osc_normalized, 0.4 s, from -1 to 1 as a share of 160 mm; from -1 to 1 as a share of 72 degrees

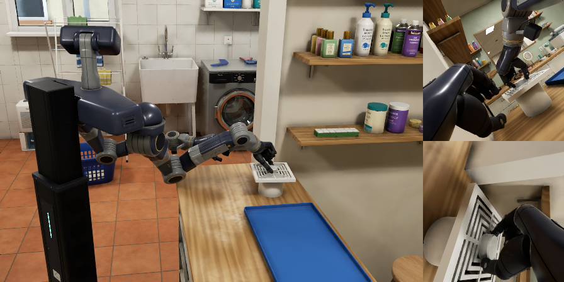R 585 -377 109, 28 -54 -79, 89 45 1, 24, tips 13 19 124, 14 72 125, 6 45 63, -10 43 56, -22 42 51. L 529 -171 120, 32 -75 -58, -22 53 -82, 34, tips 15 -23 124, 21 -72 126, 4 -72 126, -12 -72 122, -28 -73 109. Base. Camera -728 -1178 815, 71 60 -37, 65 -76 2

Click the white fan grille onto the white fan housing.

[-0.001, 0.002, -0.062, 0.000, 0.000, 0.000, 0.80, 0.000, 0.000, 0.000, 0.000, 0.000, 0.000, 0.000, 0.000, 0.000, 0.000, 0.000, 0.000, 0.000, 0.000, 0.000, 0.000, 0.002, 0.001, 0.000, 0.000, 0.000, 0.29, 0.000, 0.000, 0.000, 0.000, 0.000, 0.000, 0.000, 0.000, 0.000, 0.000, 0.000, 0.000, 0.000, 0.000, 0.000, 0.000, 0.000, 0.000]
